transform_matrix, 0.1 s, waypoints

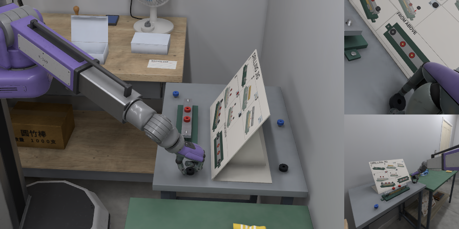R 636 -381 856, 0 0 -100, 97 24 0, 6, tips 15 27 122, 16 64 122, 7 32 77, -8 29 69, -17 30 60. Base. Camera 510 -1499 1844, 5 82 -57, 100 -5 1
matrix: -0.238 0.971 0.002 0.636 0.971 0.238 -0.001 -0.381 -0.002 0.002 -1.000 0.856; gripper: 0.006; thumb: 0.015 0.027 0.122; index: 0.016 0.064 0.122; middle: 0.007 0.032 0.077; ring: -0.008 0.029 0.069; little: -0.017 0.030 0.060
base: 0.000 0.000 0.000

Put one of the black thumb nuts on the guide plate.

matrix: -0.235 0.972 0.003 0.636 0.972 0.235 0.001 -0.379 0.000 0.003 -1.000 0.874; gripper: 0.000; thumb: 0.017 0.048 0.115; index: 0.018 0.045 0.118; middle: 0.007 0.031 0.073; ring: -0.008 0.028 0.065; little: -0.017 0.031 0.058
